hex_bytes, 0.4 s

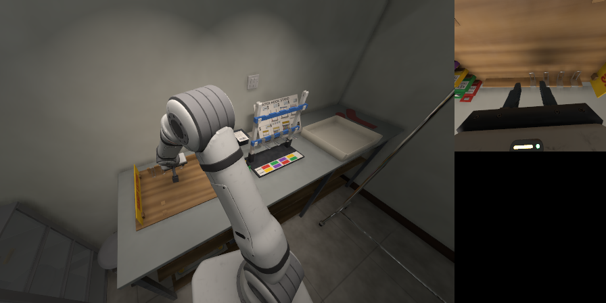R -258 582 550, -11 83 54, -92 12 -37, 39. Base. Head -14 41. Camera 715, 0 66 75, 100 0 0

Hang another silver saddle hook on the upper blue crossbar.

75CC879A670E67981DA64800800800800800
